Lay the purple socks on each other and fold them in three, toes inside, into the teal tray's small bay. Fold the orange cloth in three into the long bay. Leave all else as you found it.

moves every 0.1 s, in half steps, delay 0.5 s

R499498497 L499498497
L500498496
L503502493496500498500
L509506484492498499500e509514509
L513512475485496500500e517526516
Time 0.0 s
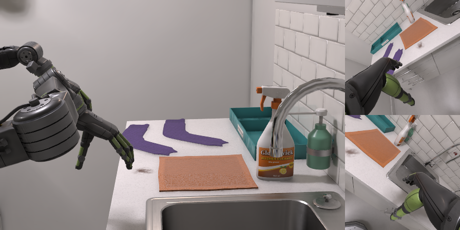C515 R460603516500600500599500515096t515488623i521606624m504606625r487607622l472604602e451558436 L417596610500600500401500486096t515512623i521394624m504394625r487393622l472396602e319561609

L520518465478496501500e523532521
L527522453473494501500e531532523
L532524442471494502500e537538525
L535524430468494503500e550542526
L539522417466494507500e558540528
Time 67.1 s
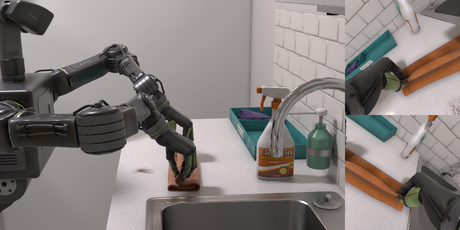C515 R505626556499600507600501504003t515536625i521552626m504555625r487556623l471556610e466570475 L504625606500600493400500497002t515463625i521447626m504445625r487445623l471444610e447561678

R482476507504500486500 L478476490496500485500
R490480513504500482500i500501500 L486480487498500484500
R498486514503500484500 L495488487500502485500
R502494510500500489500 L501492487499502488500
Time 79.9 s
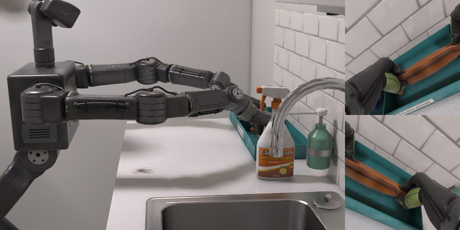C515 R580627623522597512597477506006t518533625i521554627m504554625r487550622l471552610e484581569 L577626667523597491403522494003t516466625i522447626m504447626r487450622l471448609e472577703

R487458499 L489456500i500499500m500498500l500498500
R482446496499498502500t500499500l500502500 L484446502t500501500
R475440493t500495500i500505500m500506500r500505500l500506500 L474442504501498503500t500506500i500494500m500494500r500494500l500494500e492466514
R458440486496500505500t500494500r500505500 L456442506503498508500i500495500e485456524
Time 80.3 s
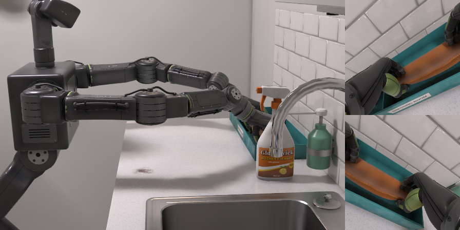C515 R578628623520597512598479506033t515523624i521571625m504571625r487569622l472571610e484581567 L575626667522597491402521494031t515477624i521430626m504431625r487430622l472428609e472577705

R438444477494500508500i500504500 L436444511504498511500
R423446470492500512500 L421446515506498511500
R416448467490500513500 L413448518508498512500
R416450467490498513500 L412450520507498514500e467458540
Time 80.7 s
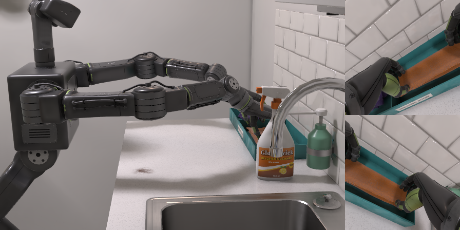C515 R575619623519597512598480507034t515522624i521572625m504571625r487572622l472574609e483576564 L573617667522597491402521494034t515477624i521428625m504428625r487428622l472426609e471573707

R423456470492498512500 L419454519507498514500e469460530
R443466477493500510500 L440464512506498511500
R463478486495500506500 L462478507503500508500
R484490493 L483490503
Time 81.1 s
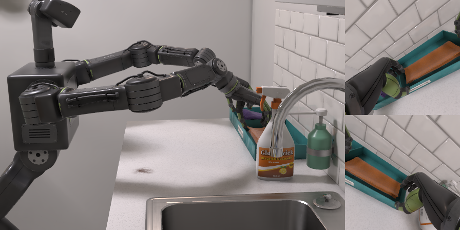C515 R562607617513599507599486507045t515517624i521576625m504577626r487577622l472579610e481568554 L558605670515599496401514493044t515483624i521424625m504423625r487423622l472421609e466563716

R495496498
hold
L496496498
hold
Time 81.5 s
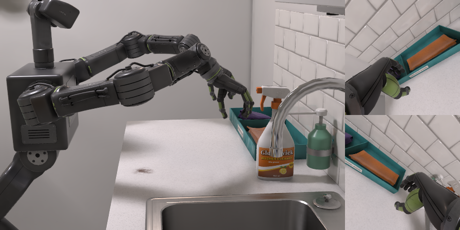C515 R547598611507600501599493508045t515517624i521576625m504577626r487577622l472579610e476561545 L543596674507600500401507491044t515483624i521424625m504423625r487423622l472421609e458555724

hold
hold
hold
hold
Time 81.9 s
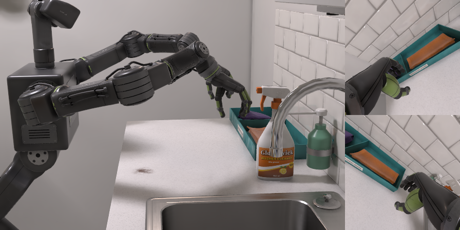C515 R546598610506600501599494508045t515517624i521576625m504577626r487577622l472579610e475560544 L542596674505600500400505492044t515483624i521424625m504423625r487423622l472421609e458554725

hold
hold
hold
hold
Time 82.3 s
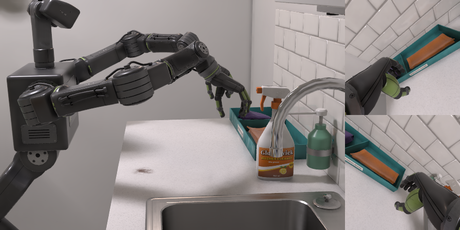C515 R546598610506600501599494509045t515517624i521576625m504577626r487577622l472579610e475560544 L541596674505600500400505492044t515483624i521424625m504423625r487423622l472421609e458554725

hold
hold
hold
hold
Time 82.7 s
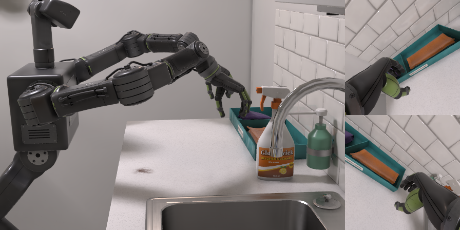C515 R546598610506600501599494509045t515517624i521576625m504577626r487577622l472579610e475560544 L542596674505600500400505492044t515483624i521424625m504423625r487423622l472421609e458554725

done
